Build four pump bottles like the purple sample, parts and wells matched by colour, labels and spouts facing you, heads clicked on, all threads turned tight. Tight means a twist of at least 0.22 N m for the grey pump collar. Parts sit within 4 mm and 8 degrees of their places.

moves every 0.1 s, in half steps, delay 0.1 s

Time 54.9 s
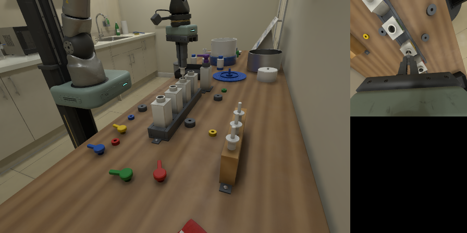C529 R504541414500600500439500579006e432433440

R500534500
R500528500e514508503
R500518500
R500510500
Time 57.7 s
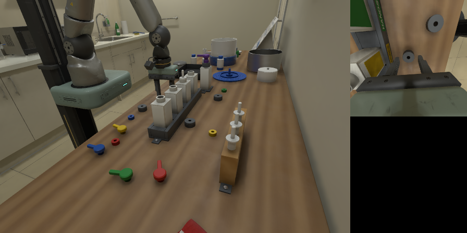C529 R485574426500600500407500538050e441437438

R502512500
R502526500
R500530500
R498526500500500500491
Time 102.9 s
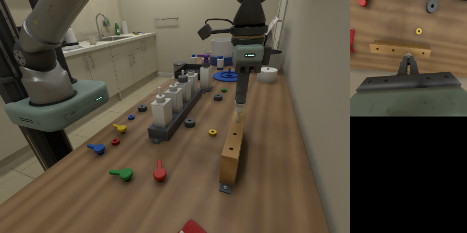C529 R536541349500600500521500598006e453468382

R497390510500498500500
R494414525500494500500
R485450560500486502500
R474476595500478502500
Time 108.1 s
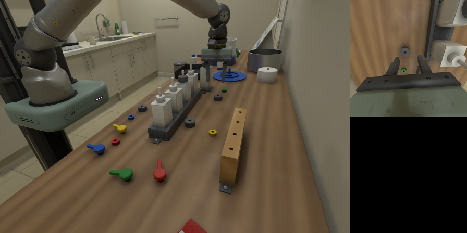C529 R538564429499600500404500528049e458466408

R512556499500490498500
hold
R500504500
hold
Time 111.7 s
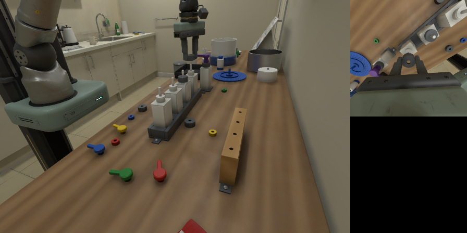C529 R513539435501600500416500446035e436444402

hold
hold
R500516500
R500530500
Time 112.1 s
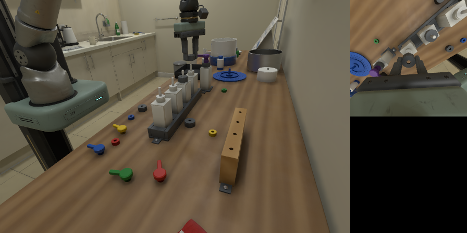C529 R513539434501600500416501446035e436445402

R500536500
R500536500
R500534500
R502530500502492500500
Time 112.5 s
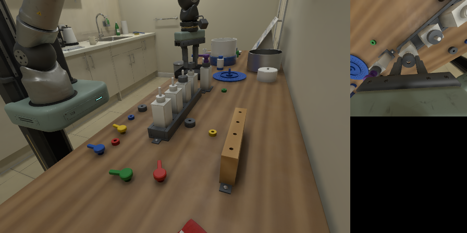C529 R513547434500600500415500447035e439447401

R500520500500452500500
R500510500500408500500
R500502500500390500500
R500502500500388500500
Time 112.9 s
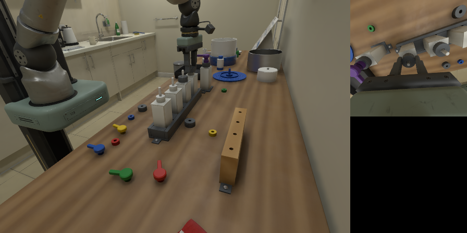C529 R513550434500600500449500414035e441449398

R498500500500386500500
R500502498502394500500
R500502498502434500500
R500504500
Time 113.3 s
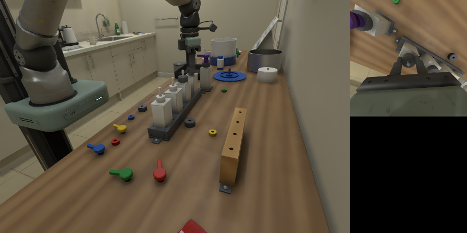C529 R513551434500600501526501403035e444454390

hold
hold
R502504500498548500500
R502504500498596500500
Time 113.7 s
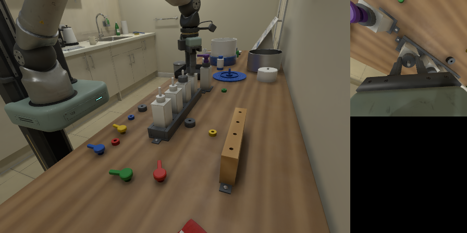C529 R513551434500600501516501401035e444453390

R500504500500616500500
R500502498500618500500
R500502498500618500500
R500504500500618502500
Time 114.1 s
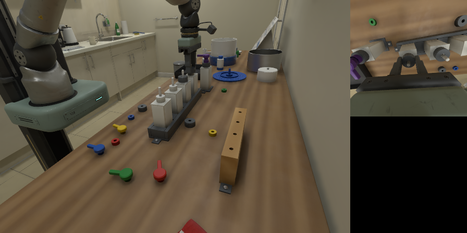C529 R513551434500600501443501418035e442450396

R500504500500616502500
R500502500498616502500
R498502498500616502500
R498504498500616500500
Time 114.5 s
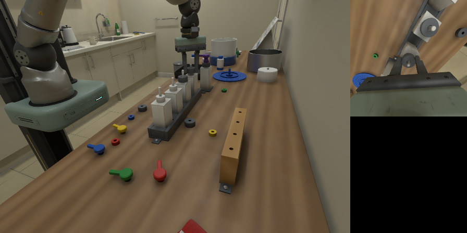C529 R513551434500600501400500492035e440448404

R498502500500616502500
R500504500498616502500
R500504500498616502500
R498502500500616502500
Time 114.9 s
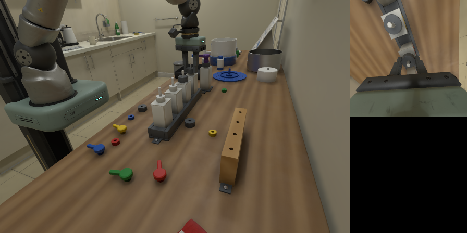C529 R513551434500600500439500579035e438446413

R498502500500616502500
R498502500500614502500
R500502500500616502500
R500502500500616502500
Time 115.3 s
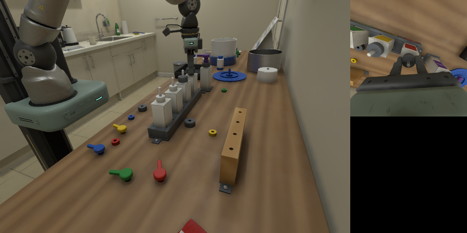C529 R513551434500600501511499599035e437445418

R500504500500614502500
R500504500500616500500
R500502500500616500500
R500502500500616500500
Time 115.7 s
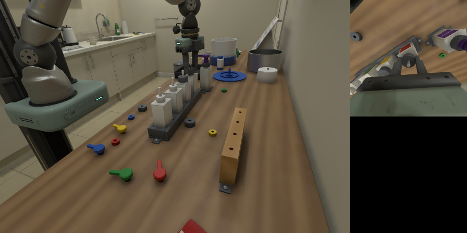C529 R513551434500600501584500555035e436445425

R500502500500614500500
R502502500500614500500
R502502500500616502500
R502502500500616502500
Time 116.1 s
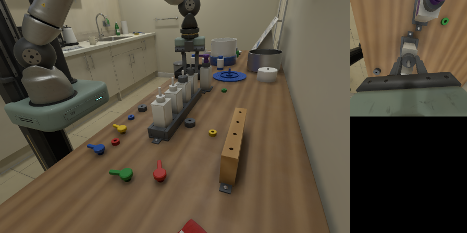C529 R513551434500600501592501460035e435446433

R500504500500616500500
R500504500498616500500
R500502500498614500500
R500502498500606500500e496516547
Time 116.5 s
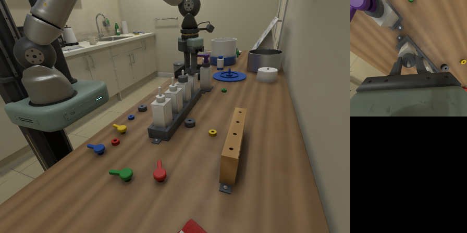C529 R513552434500600501538501408035e435448439

R500502498500566500500
R500502500498524500500
hold
hold
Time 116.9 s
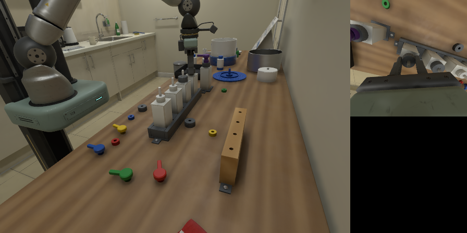C529 R513552434500600501498501400035e434450445

R500502498500498500521
hold
hold
hold
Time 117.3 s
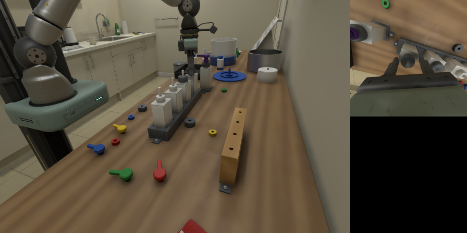C529 R513552434500600501499501400056e434450445

R500500502500492500500
R500498502500452500500
R502496502500408500500
R500498500500388500500
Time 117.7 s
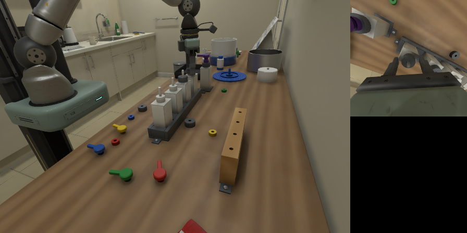C529 R513552434500600501524501403056e434449444

R500500500500384500500
R500500500500384498500
R500500500500384498500
R500500500500384500500
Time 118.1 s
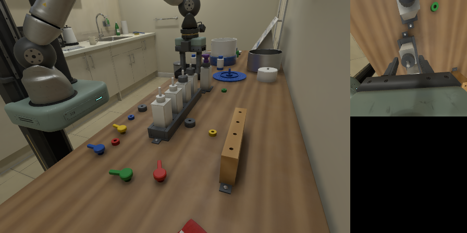C529 R513552435500600501590500457056e435447436

R500500500500384500500
R500500500500384500500
R500500500500384500500
R500500500500384500500
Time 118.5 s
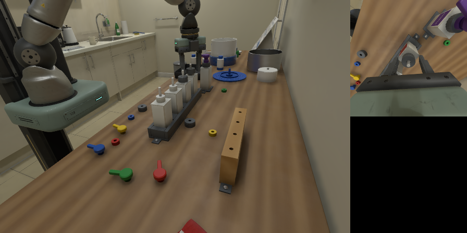C529 R513551435500600501590500543056e436446429

R500500500500384500500
R500500500500384500500
R500500500500384500500
R500500500500384500500
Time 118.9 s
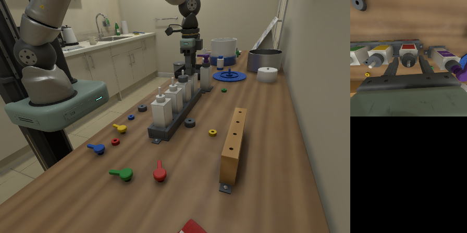C529 R513551435500600500513500599056e437445420

R500500500500384500500
R500500500500386500500
R500500500500386500500
R500500500500384500500
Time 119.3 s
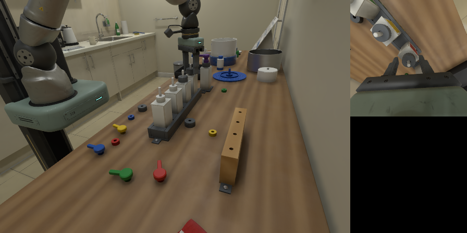C529 R513551435500600500432500573056e439446414

R500500500500384500500
R500500500500384500500
R500502500500384500500
R500500500502384500500
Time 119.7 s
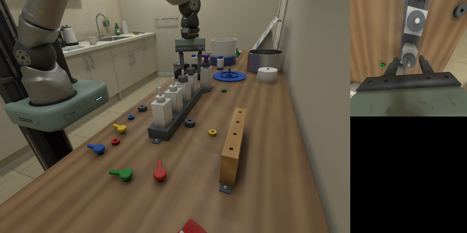C529 R513551435500600500400500505056e440447408

R500500500502386500500
R500500500500384498500
R500500500500384498500
R500500500500384500500e507512471
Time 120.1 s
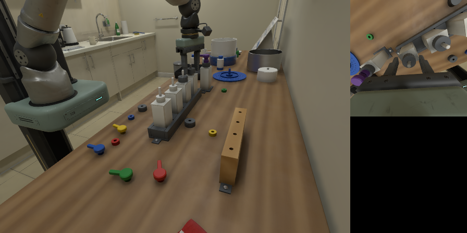C529 R513551435500600500442501419056e442450399

R500502500500384500500
R500500500500384500500
R500500498500394500474
R500500500502434500500
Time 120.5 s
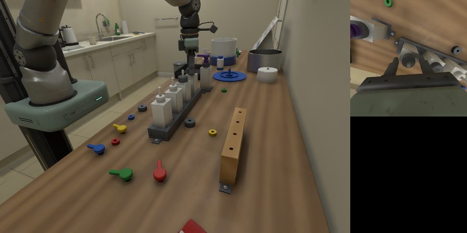C529 R513551434500600500514500401055e443452394

R498500500500478500500
hold
R500500500500508500500
R500502500502548500493
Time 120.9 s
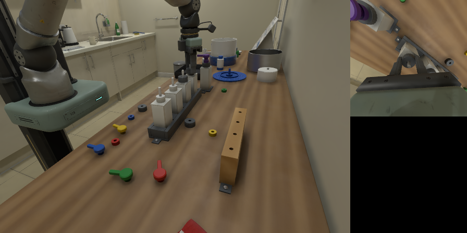C529 R513551434500600500532500405035e444453391

R500502502500594500504
R500502502500612500500
R500502500500616500500
R500502500500616500500
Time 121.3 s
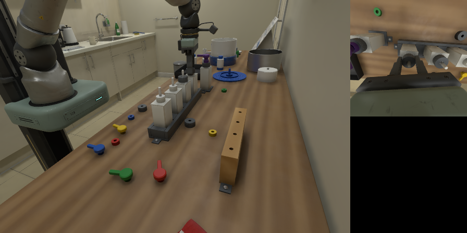C529 R513551434500600500465500406035e442451396

R500502500500616500500
R500502500500616500500
R500502500500616500500
R500500500500614500500
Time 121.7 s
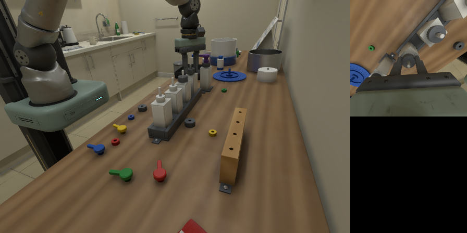C529 R513552434500600500402500479035e440447406

R500500500500614500500
R502500502500616500500
R502500500500616500500
R502502500500616500500
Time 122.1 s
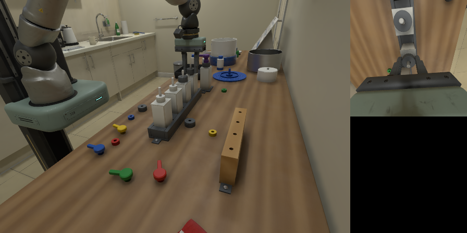C529 R513552435499600501421499561035e439446413

R500502500500616500500
R500502500500616500500
R502502500500616500500
R502502500500616500500
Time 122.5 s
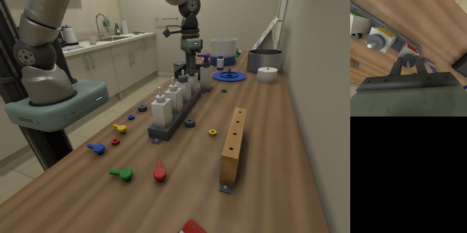C529 R513552435500600501487499599035e438445418

R500502500500616502500
R500502500500616500500
R500502500500616500500
R500502500500616502500
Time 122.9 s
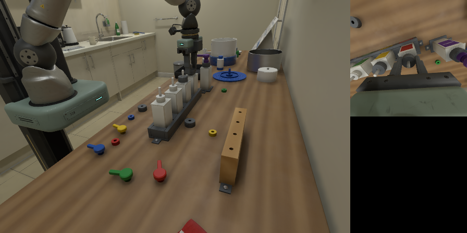C529 R513552435500600501568499573035e437445424

R500502500500616502500
R500502500500616500500
R500502500500616500500
R500502500500616502500
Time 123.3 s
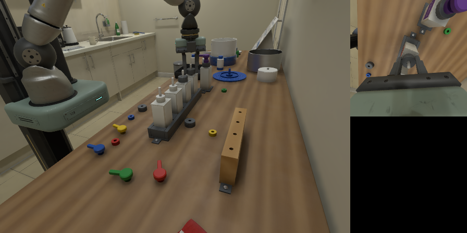C529 R513552434500600501598500482035e435446433

R500502500500616502500
R500502500500614500500
R500502500500616500500
R500502500500616502500
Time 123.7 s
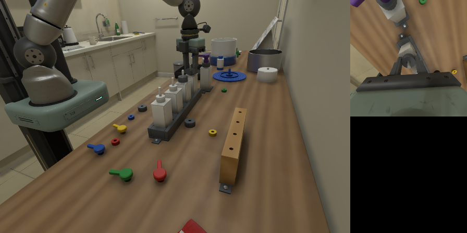C529 R513552434500600501549501413035e435448440

R500502500500608502500e496518549
R500502502500566500500
R500500502498522500500
R500500500500504500500
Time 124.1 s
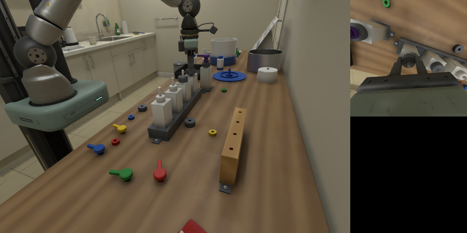C529 R513552435500600500499500400035e434451447

hold
hold
R500500500500500500521
hold
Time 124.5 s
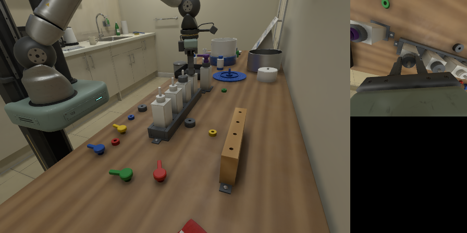C529 R513552435500600500499500400035e434451447

hold
hold
R500500500500498500500
R500500500500464500500
